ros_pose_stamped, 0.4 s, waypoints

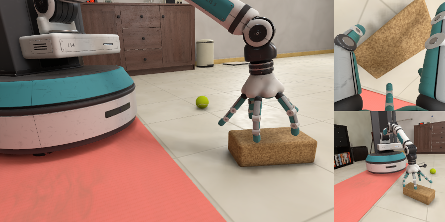R 789 51 109, 11 6 -99, 49 -87 0, 150, tips 0 -83 147, 111 -36 131, 49 67 147, -48 67 147, -111 -36 131. Camera 822 -575 342, -46 83 -30, 88 47 -5
pose: {position: {x: 0.7885, y: 0.0511, z: 0.1092}, orientation: {x: -0.965, y: -0.255, z: -0.061, w: 0.017}}
gripper: {position: 0.1498}
thumb: {thumb_x: 0.0000, thumb_y: -0.0833, thumb_z: 0.1469}
index: {index_x: 0.1111, index_y: -0.0357, index_z: 0.1309}
middle: {middle_x: 0.0487, middle_y: 0.0670, middle_z: 0.1471}
ring: {ring_x: -0.0485, ring_y: 0.0669, ring_z: 0.1471}
little: {little_x: -0.1111, little_y: -0.0357, little_z: 0.1309}

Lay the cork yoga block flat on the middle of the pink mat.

pose: {position: {x: 0.7891, y: 0.0528, z: 0.0883}, orientation: {x: -0.965, y: -0.255, z: -0.061, w: 0.017}}
thumb: {thumb_x: 0.0000, thumb_y: -0.0823, thumb_z: 0.1469}
index: {index_x: 0.1143, index_y: -0.0366, index_z: 0.1276}
middle: {middle_x: 0.0485, middle_y: 0.0666, middle_z: 0.1471}
ring: {ring_x: -0.0480, ring_y: 0.0666, ring_z: 0.1471}
little: {little_x: -0.1142, little_y: -0.0367, little_z: 0.1276}
